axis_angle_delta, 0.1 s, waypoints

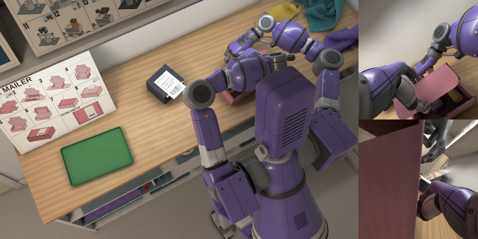R 560 -144 50, -2 34 -94, -6 94 34, 0, tips 14 41 123, 24 48 125, 6 50 125, -10 42 61. L 460 -149 167, 4 0 -100, -99 -12 -4, 52, tips 15 -14 125, 23 -80 125, 6 -81 125, -10 -40 66. Base. Camera -17 425 1367, 32 -18 -93, -47 -89 1

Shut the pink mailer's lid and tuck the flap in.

right position: -0.2 0.1 -0.1; rotation: 0.91 0.41 0.09 0.3; gripper: 0.0; thumb: 0.0 0.2 -0.1; index: 0.0 0.2 0.0; middle: 0.0 -0.1 -0.1; ring: 0.0 0.0 -0.1
left position: 0.0 0.0 -0.2; rotation: 0.02 -1.00 0.04 0.1; gripper: 4.7; thumb: 0.0 -0.4 -0.1; index: 0.0 0.2 0.0; middle: 0.0 0.1 0.0; ring: 0.0 0.0 0.0
base: 0.1 0.0 0.0
